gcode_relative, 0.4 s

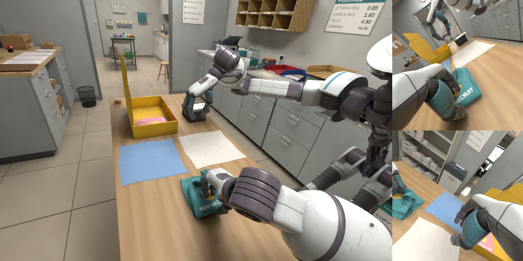R 779 -329 178, 1 0 -100, 100 1 1, 31, tips 22 32 153, 30 84 155, 6 84 155. L 850 0 40, 0 -14 -99, 0 99 -14, 42, tips 22 -27 153, 30 -89 155, 6 -89 155. Base. Camera 1088 315 525, -37 -77 -52, -92 39 7

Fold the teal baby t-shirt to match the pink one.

T1 G91 G1 X0.0 Y0.0 Z0.0 A0.0 B0.0 C0.0 S31.4
T2 G91 G1 X-0.3 Y-0.3 Z-11.9 A0.0 B0.0 C0.0 S42.1
